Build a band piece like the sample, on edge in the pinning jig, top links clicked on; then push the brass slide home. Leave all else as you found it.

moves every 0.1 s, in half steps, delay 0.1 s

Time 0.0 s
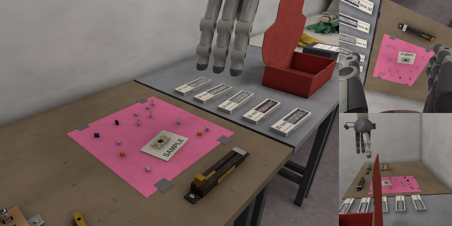C530 R533538380500600500454500411152t500408676i530590678m500590678r470590678e617443336

hold
Ri500503499r500503499
Ri500513494r500513494
Ri500520490r500520490
Ri500527483r500527483
Ri500521485r500521485
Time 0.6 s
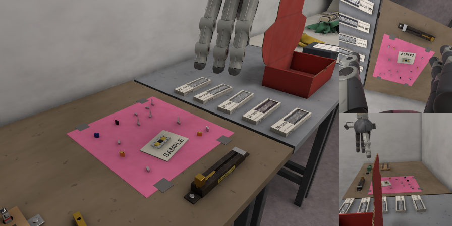C530 R533538380500600500454500411152t500408676i530606671m500590678r470606671e617443336

Ri500513489r500513489
Ri500507494r500507494
hold
hold
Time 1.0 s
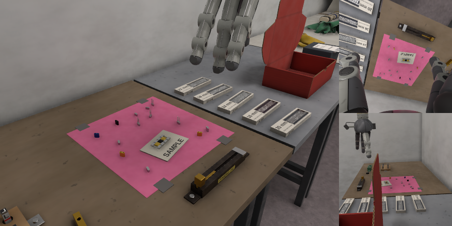C530 R533538380500600500454500411152t500407676i530624657m500590678r470625657e617443336

R498502499
R495506493500502500500
R486518482500506500500
R472534468500512500500
R460550453500518500500
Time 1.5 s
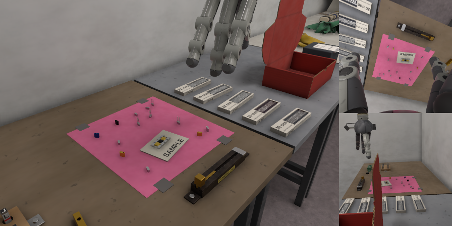C530 R531540378500600500452500412152t500407676i530625657m500590678r470625657e616444336

R450562440500522500500
R449564439500522500500
R453560443502520501500
R462550455500516503500
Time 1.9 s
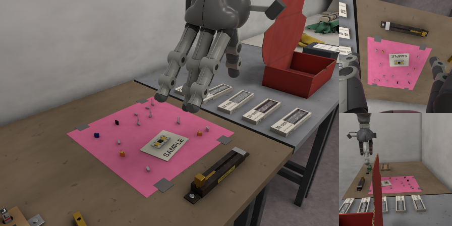C530 R521553366501600500439500421152t500407676i530625657m500590678r470625657e607448334

R472536465499512502500
R481520480499508502500
R490510490
hold
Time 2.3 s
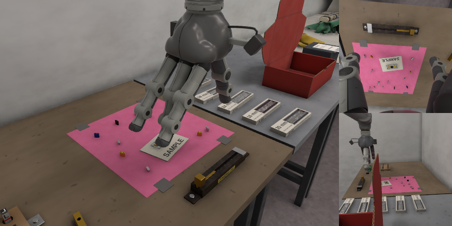C530 R514562358500600500431500427152t500407676i530625657m500590678r470625657e601452332

R501502498500500500500
R500500500
hold
hold
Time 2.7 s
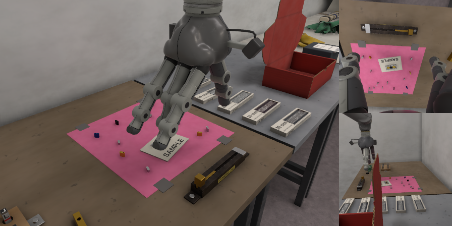C530 R514562357500600500431500428152t500407676i530625657m500590678r470625657e600453332

B505500496
B518500487
B534499475
R497504508 B545499466
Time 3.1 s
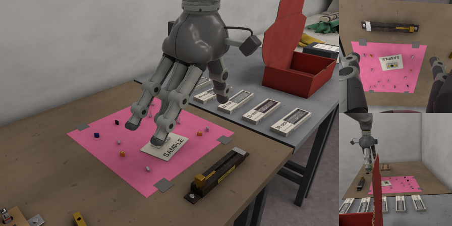C530 R512562361500600500430500429152t500407676i530625657m500590678r470625657e598453334

B548499465
B543499468
B532499475
B517500487
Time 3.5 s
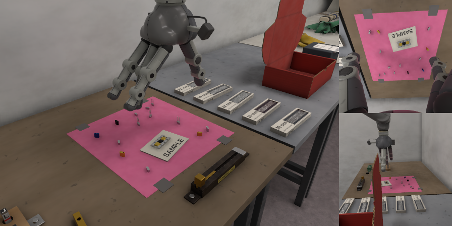C530 R501562388500600500423500436152t500407676i530625657m500590678r470625657e584453352

R502498494
hold
hold
hold
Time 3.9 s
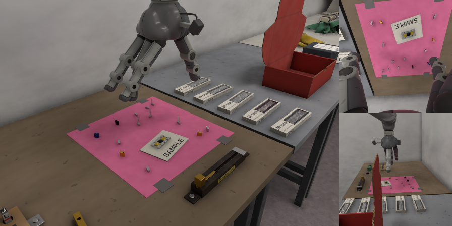C530 R499562393500600500421500438152t500407676i530625657m500590678r470625657e581453356

hold
hold
Rt500506500m500494500
R502500501t500512500m500488500
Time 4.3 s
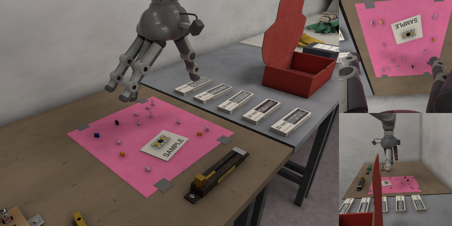C530 R499562393500600500422500438152t500407676i530625657m500590678r470625657e581453356

R503504502500502500500t500511500m500489500
R505506504500504500500t500510499m500490499
R505510507499504502500t500507499m500489499
R505514507499504502500t500507500m500489500
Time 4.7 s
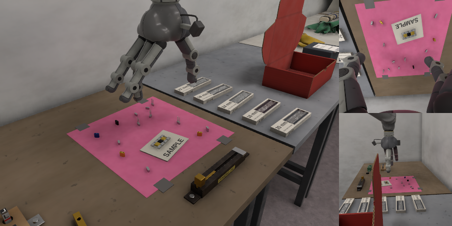C530 R500563394500600500421500439133t500420676i530625657m500576678r470625657e581453356

R508516506499506502500t500507500m500488500
R507516508t500507500m500488500
R507514508499504502500t500507500m500488500
R508516506499506502500t500508499m500488500
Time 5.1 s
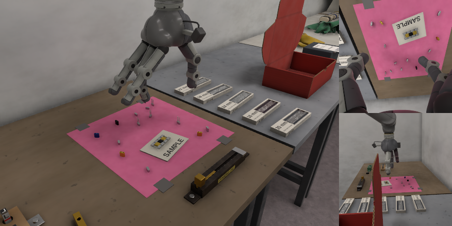C530 R501566395499600499419499442110t500429676i530625657m500561678r470625657e581453357

R508516506500506500500t500509500m500488499
R506516505500506500500t500509500m500488494
R505518507500504503500t500509500m500488488
R507518508500504503500t500510500m500487484
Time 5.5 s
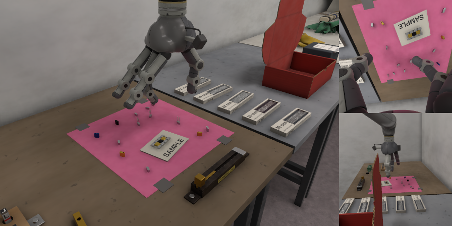C530 R502570397499600499416498446085t500437676i530625657m500546676r470625657e581454358

R508516506499506502500t500510500m500489489
R508516506t500510498m500490494
R507518508499504502500t500511491m500491498
R507518508499506502500t500512486m500487499
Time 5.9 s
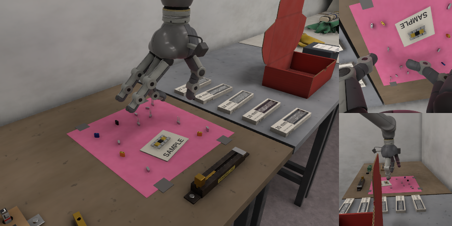C530 R504574398497600498414497449059t500449676i530625657m500531661r470625657e581454359

R508518506500506500500t500512484
R506518505502504501500t500511489m500495500
R505518507500504503500t500508495m500497500
R507518508499506502500t500506499
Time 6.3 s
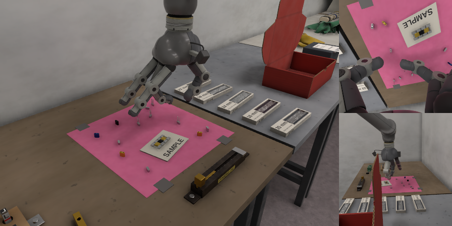C530 R505578400496600498412496452031t500465659i530625657m500519660r470625657e580455361

R508518506t500505500
R505516504499504502500t500505501
R503512502t500507500
R505510504500502500500t500506500
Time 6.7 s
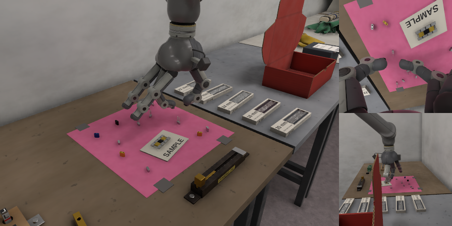C530 R507582401495600497411495455023t500471658i530625657m500517660r470625657e580456362

R503508502t500506500
Rt500505500
Rt500500499m500499500
Rt500502498i500496503m500494497r500496503
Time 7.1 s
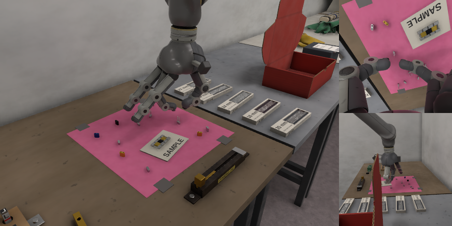C530 R507584402495600497410495456016t500478658i530625657m500517660r470625657e579457363

Rt500501500i500500501m500499500r500500501
Rt500503499i500497503m500496498r500497503
R499502502t500502501i500502498m500503502r500502498
R499512502500496500500m500503501
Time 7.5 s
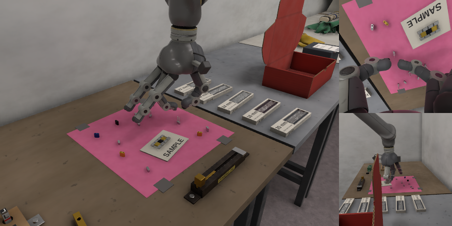C530 R507584402495600497410495456011t500480657i530623658m500514659r470623658e579457363

R500524500500494500500i500502498r500502498
R500534500500496500500
R500536500500496500500
R500530500
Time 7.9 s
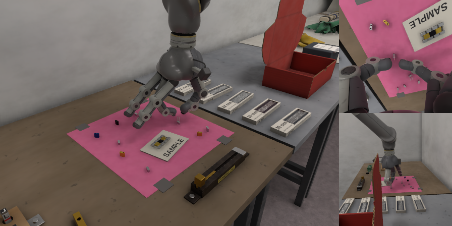C530 R507589402495600497412495454013t500481658i530625657m500517660r470625657e577459364

R500522500
R500514500
R500508500
hold
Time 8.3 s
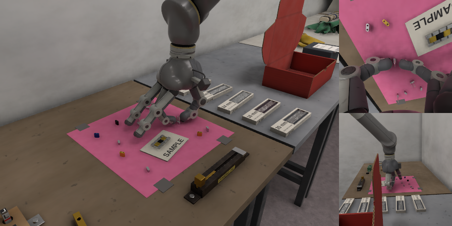C530 R507594402496600497412495452013t500481658i530625657m500517660r470625657e575461366

hold
Rt500505500m500496500
Rm500495500
Rt500505500m500495500
Rt500504500m500495500
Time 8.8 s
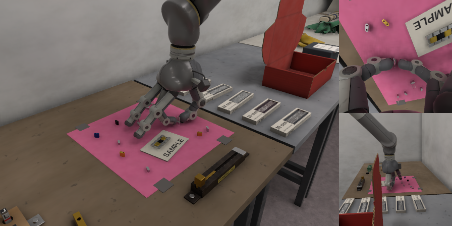C530 R507594402495600497412495453007t500484658i530625657m500514660r470625657e575462366

Rt500504500m500495500
Rt500504500m500495500
Rt500499500m500499500
Rt500501499i500498502m500497498r500498502
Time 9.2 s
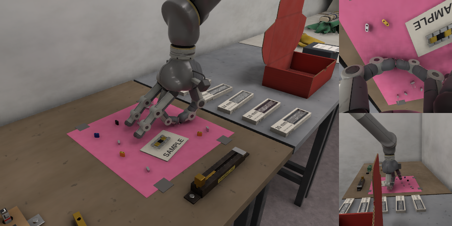C530 R507594402495600497412495453000t500488658i530625657m500510661r470625657e575462366

Rt500502497i500495505m500494496r500495505
R500492500t500504497i500493506m500493496r500493506
R500484500i500492506r500492506
R500474500t500505497i500492506r500492506
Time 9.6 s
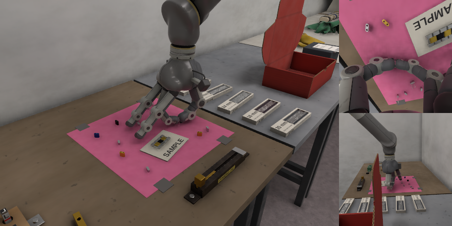C530 R507594402495600497412495453000t500487658i530621660m500509660r470621660e576461366

R502466501i500492506r500492506
R502462501i500492505r500492505
R500468500i500492505r500492505
R500482500i500492505r500492505
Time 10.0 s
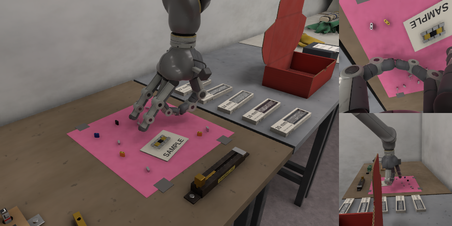C530 R507587402495600497412494453000t500487658i530610668m500509660r470610668e578458364

R500494500i500492505r500492505
Ri500492504r500492504
hold
Ri500496502r500496502
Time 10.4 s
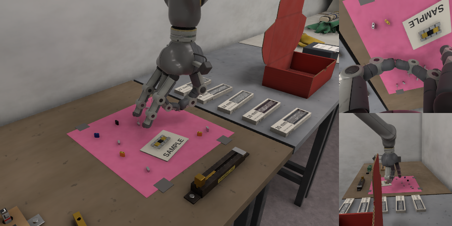C530 R507584402495600497412495453000t500487658i530601674m500509660r470601674e579457364

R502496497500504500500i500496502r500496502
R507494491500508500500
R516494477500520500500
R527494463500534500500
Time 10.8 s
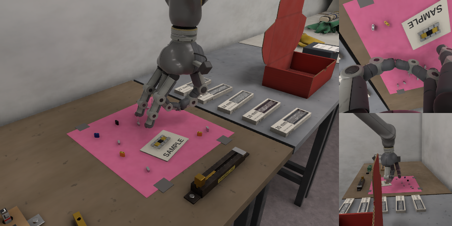C530 R508584401495600497411495455000t500487658i530595676m500509660r470595676e580456363

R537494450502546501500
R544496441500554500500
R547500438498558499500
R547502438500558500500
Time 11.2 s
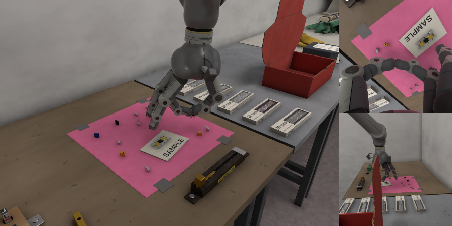C530 R515583390494600499401494487000t500488657i530595677m500508660r470595677e584449354

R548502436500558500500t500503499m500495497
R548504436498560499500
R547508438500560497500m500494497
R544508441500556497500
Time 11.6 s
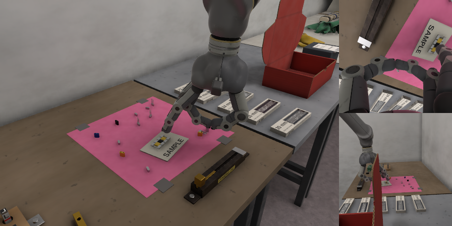C530 R526584376494600502406494533000t500489657i530595677m500507659r470595677e591443343

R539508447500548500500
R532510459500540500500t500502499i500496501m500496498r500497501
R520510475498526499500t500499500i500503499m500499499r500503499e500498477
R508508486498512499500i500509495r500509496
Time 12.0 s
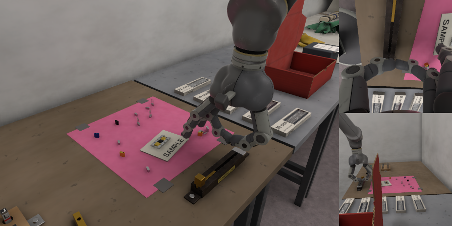C530 R535586365495600504425494566000t500489657i530593677m500508659r470594677e595441335

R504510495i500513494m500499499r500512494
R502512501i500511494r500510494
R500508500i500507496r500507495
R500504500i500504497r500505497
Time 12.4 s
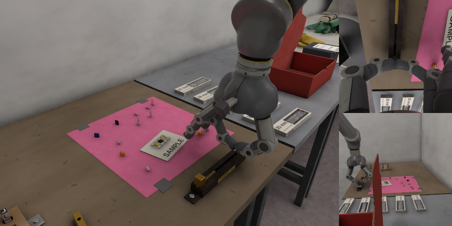C530 R536588363496600504428495570000t500488657i530605671m500508659r470605672e593441333

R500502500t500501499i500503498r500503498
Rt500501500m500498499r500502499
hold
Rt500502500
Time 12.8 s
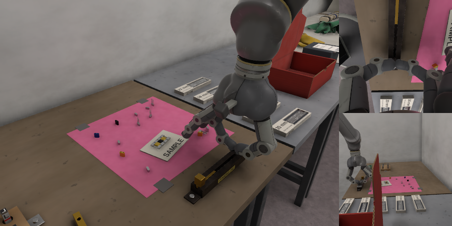C530 R536589363496600504428495569000t500488657i530610668m500508659r470610668e593441333

hold
R499496504t500497500i500504497m500502500r500504497
R496490512500498500500t500489502i500510493m500511501r500510493
R486486530500492500500t500485501i500513490m500516500r500513490
R474486549500486500500t500487501i500511491m500514500r500510492
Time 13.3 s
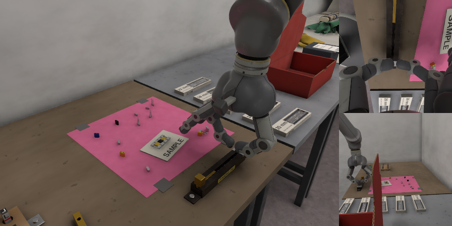C530 R535587365496600503427495568008t500483658i530617664m500514660r470617663e593441333

R466488565500482500500i500506495
R463492576500480500500t500496500
R463496576500480500500t500499499
R467500568502482501500
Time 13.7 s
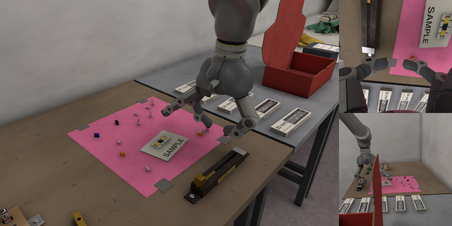C530 R528585380496600503418495557029t500473658i530625657m500525660r470625657e589444340

R473502553502486501500
R481504536502492501500
R490506520502496501500
R495506509
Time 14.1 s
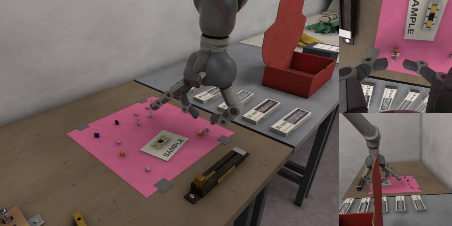C530 R522586390495600503413495549029t500473657i530625657m500525660r470625657e584448347

hold
R502500501500500500500
hold
R500500500
R500502500
R501514496500498500500
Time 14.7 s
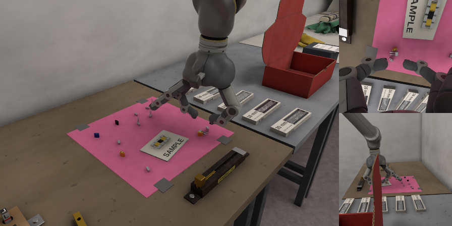C530 R522586391495600503413494549029t500473657i530625657m500525660r470625657e583449348

R503526492500496500500
R504530495
R501528498
R500524500
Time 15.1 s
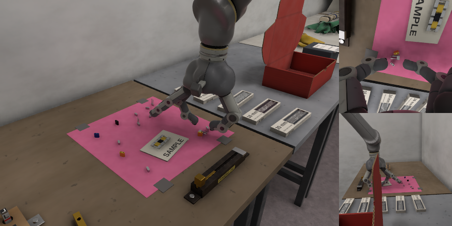C530 R523591390495600503412494547029t500473657i530625657m500525660r470625657e581450348

R500518500
R500510500
R500506500
hold
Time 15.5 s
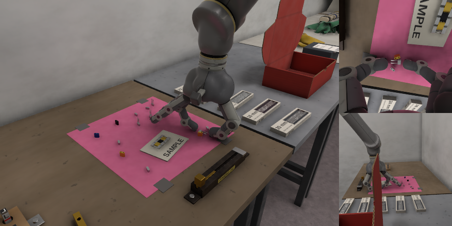C530 R522595390495600503412494547029t500473657i530625657m500525660r470625657e579452350

Rt500499501
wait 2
Rt500508501m500492500
Rt500512501m500488501
Rt500501500m500499500
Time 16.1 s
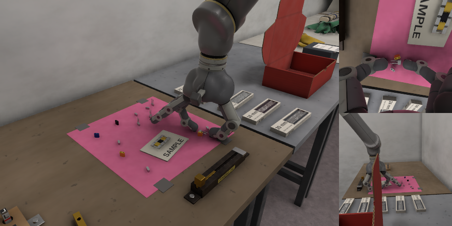C530 R523595390495600503412495547027t500474657i530625657m500524660r470625657e579452350

Rt500501499i500497502m500498498r500498502
Rt500502499i500494505m500497498r500495504
Ri500493506m500495498r500493506
Rt500503499i500492506m500495498r500492506
